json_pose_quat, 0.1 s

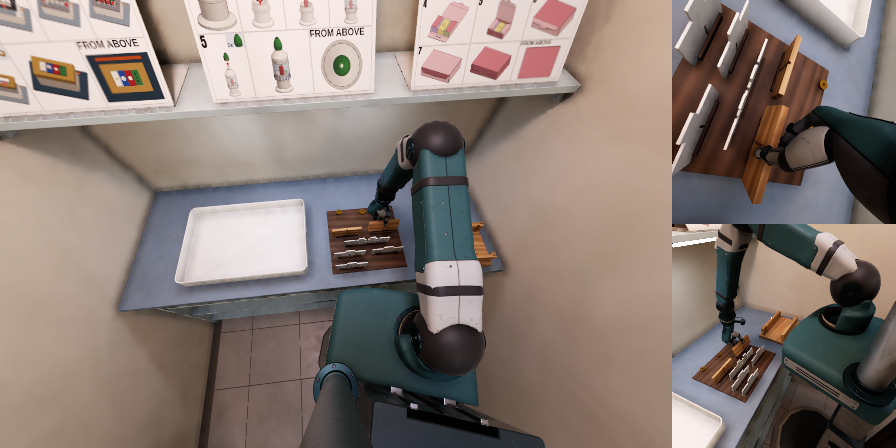R 534 72 96, 1 -58 -82, 16 81 -57, 0, tips 42 34 123, 22 45 118, 5 36 71. Base. Camera 4 185 964, 47 9 -88, 18 -98 0
{"arm": {"position": [0.534, 0.072, 0.096], "rotation": [0.029, 0.077, 0.950, -0.303], "gripper": 0.000, "thumb": [0.042, 0.034, 0.123], "index": [0.022, 0.045, 0.118], "middle": [0.005, 0.036, 0.071]}, "base": [0.000, 0.000, 0.000]}

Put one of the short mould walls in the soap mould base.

{"arm": {"position": [0.534, 0.072, 0.131], "rotation": [0.027, 0.077, 0.950, -0.303], "thumb": [0.036, 0.039, 0.123], "index": [0.021, 0.042, 0.116]}}
